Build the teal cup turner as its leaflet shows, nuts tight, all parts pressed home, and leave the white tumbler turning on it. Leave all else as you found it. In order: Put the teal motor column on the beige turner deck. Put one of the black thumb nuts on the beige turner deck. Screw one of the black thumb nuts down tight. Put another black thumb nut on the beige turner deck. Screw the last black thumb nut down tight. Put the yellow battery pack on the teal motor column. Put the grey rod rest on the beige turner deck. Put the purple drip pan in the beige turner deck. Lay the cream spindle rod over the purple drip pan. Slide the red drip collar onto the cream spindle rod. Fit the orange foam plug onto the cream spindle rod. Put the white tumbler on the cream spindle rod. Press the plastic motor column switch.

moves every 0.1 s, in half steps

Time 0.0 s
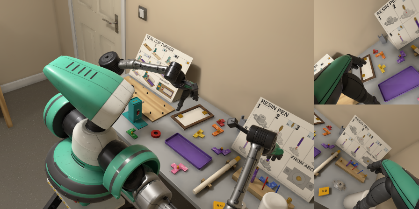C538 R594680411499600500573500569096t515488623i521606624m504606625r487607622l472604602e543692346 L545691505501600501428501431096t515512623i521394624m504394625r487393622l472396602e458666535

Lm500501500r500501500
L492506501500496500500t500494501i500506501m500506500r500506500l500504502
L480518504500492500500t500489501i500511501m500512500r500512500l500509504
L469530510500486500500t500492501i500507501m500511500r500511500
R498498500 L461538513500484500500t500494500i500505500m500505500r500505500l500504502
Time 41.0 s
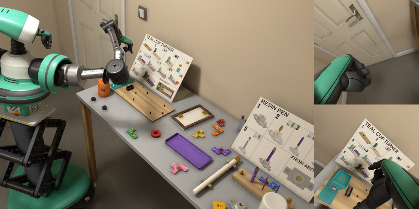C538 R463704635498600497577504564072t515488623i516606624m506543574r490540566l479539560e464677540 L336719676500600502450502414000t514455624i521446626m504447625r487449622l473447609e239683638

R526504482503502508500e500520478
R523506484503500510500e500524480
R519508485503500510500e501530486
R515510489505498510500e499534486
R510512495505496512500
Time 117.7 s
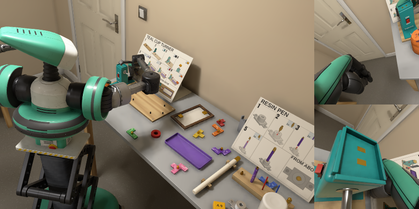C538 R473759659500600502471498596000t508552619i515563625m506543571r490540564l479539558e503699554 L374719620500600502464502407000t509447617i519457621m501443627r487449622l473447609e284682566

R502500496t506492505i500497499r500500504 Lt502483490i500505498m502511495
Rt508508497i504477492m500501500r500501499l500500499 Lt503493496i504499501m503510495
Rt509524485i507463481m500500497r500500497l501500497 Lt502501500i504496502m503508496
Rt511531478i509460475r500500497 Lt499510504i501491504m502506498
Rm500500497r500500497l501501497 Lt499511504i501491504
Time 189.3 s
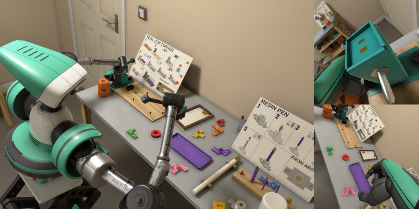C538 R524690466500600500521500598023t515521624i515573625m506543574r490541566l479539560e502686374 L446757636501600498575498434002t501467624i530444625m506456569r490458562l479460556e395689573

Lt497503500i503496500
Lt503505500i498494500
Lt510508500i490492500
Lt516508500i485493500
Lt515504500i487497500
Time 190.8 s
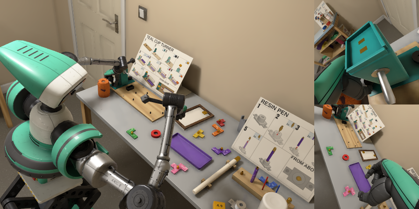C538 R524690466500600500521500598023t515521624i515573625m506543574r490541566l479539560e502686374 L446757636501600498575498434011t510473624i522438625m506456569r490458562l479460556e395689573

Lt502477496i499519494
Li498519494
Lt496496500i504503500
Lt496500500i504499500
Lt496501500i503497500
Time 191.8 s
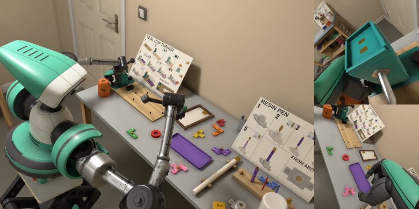C538 R524690466500600500521500598023t515521624i515573625m506543574r490541566l479539560e502686374 L446757636501600498575498434018t512477625i519432626m506456569r490458562l479460556e395689573

Lt505490498i497510498
Lt502482496i502518496
Lt501480495i503518495
Lt497482495
Li503518494
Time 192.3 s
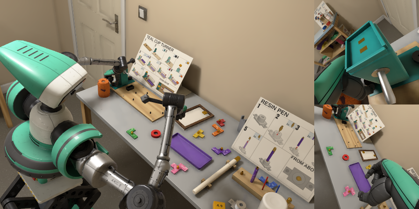C538 R524690466500600500521500598023t515521624i515573625m506543574r490541566l479539560e502686374 L446757636501600498575498434012t517473624i516437625m506456569r490458562l479460556e395689573

Lt497481495i504518494
Lt497480495
Lt498479495i504518493
Lt499478495i502519493
Lt501478496i501519494
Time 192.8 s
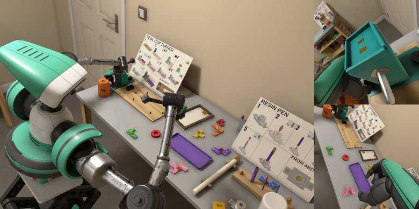C538 R524690466500600500521500598023t515521624i515573625m506543574r490541566l479539560e502686374 L446757636501600498575498434009t507472624i524440625m506456569r490458562l479460556e395689573

Lt504478496i498519494
hold
Lt496499500i503500500
Lt495501500i504497500
Lt497503500i502496500
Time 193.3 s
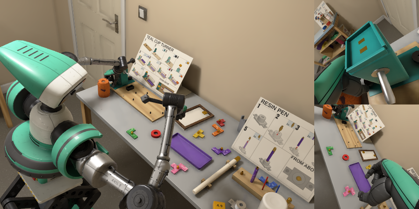C538 R524690466500600500521500598023t515521624i515573625m506543574r490541566l479539560e502686374 L446757636501600498575498434005t500469624i531442625m506456569r490458562l479460556e395689573

Lt504506500i497493500
Lt512508500i489492500
Lt517507500i485493500
Lt514502500i488498500
Lt507494499i494506499
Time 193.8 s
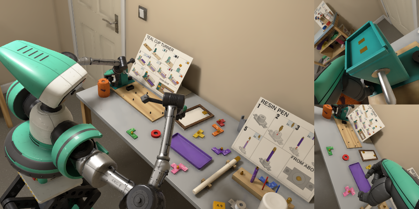C538 R524690466500600500521500598023t515521624i515573625m506543574r490541566l479539560e502686374 L446757636501600498575498434018t515477624i517432625m506456569r490458562l479460556e395689573

Lt502485497i500515497
Lt501480495i502519495
Lt497481495i503518494
Li504518494
Lt497481495i504518494
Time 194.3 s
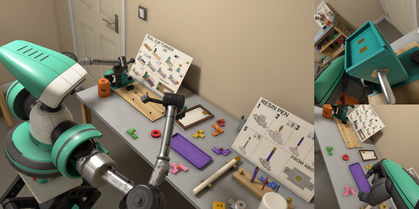C538 R524690466500600500521500598023t515521624i515573625m506543574r490541566l479539560e502686374 L446757636501600498575498434012t514474624i516437625m506456569r490458562l479460556e395689573

Lt498480495i504518494
Lt499479495i503519493
Lt500478495
Lt502478496i500519494
Lt504478496i499519494
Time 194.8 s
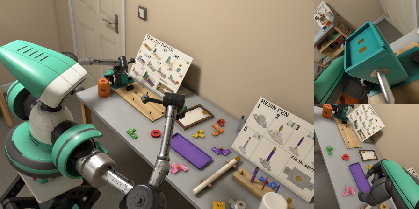C538 R524690466500600500521500598023t515521624i515573625m506543574r490541566l479539560e502686374 L446757636501600498575498434008t505471624i524440625m506456569r490458562l479460556e395689573

Lt505478496
Lt497497500i504502500
Lt496501500i504498500
Lt497502500i504497500
Lt501504500i499494500
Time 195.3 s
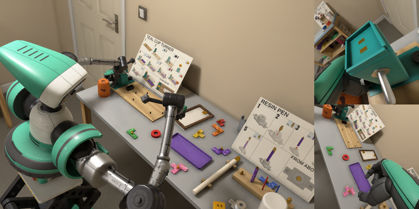C538 R524690466500600500521500598023t515521624i515573625m506543574r490541566l479539560e502686374 L446757636501600498575498434005t499469624i532441625m506456569r490458562l479460556e395689573

Lt509507500i492492500
Lt515508500i485492500
Lt515506500i485495500
Lt510498499i492503499
Lt504488498i498512498
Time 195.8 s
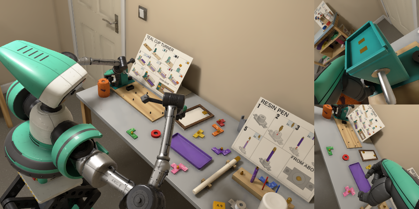C538 R524690466500600500521500598023t515521624i515573625m506543574r490541566l479539560e502686374 L446757636501600498575498434017t516477624i515433625m506456569r490458562l479460556e395689573

Lt501481496i502519495
Lt497481496i503518495
Lt497482495i503518494
Lt497482495i503518494
Lt498481495i504518494
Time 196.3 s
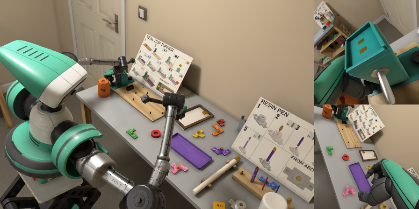C538 R524690466500600500521500598023t515521624i515573625m506543574r490541566l479539560e502686374 L446757636501600498575498434012t514474624i516437625m506456569r490458562l479460556e395689573

Lt498480495
Lt499478495i504519494
Lt500478495
Lt501477495i500519493
Lt504478496i498519493
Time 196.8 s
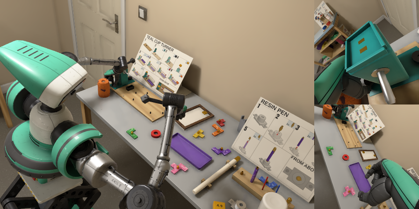C538 R524690466500600500521500598023t515521624i515573625m506543574r490541566l479539560e502686374 L446757636501600498575498434008t505471624i526440626m506456569r490458562l479460556e395689573

Lt496495500i504503500
L498500500t496499500i504500500
Lt495501500i503497500
Lt499502500i501496500
Lt506506500i495493500
